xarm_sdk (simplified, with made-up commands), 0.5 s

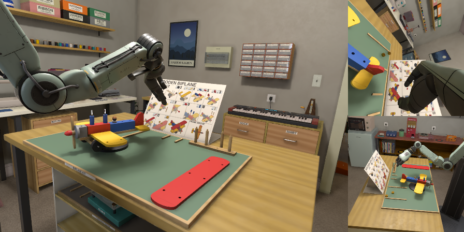R 363 -582 195, 8 -51 -86, 99 -2 10, 20, tips 19 29 149, 20 84 150, 8 52 89, -14 49 80. Base. Camera -495 -254 332, 89 -40 -22, -40 -91 5
arm.set_servo_cartesian([362.6, -582.2, 194.7, 173.1, 30.2, 85.5])
arm.set_gripper_position(147)
arm.move_thumb(19.2, 29.0, 148.7)
arm.move_index(19.9, 83.7, 149.9)
arm.move_middle(8.2, 52.2, 89.3)
arm.move_ring(-13.6, 48.7, 79.6)
base.move(0.0, 0.0, 0.0)

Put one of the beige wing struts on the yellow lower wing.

arm.set_servo_cartesian([307.1, -669.3, 163.2, 177.3, 17.9, 77.0])
arm.set_gripper_position(96)
arm.move_thumb(20.1, 34.5, 148.0)
arm.move_index(20.6, 77.8, 149.4)
arm.move_ring(-13.6, 48.7, 79.0)
base.move(-0.2, 0.0, 0.0)
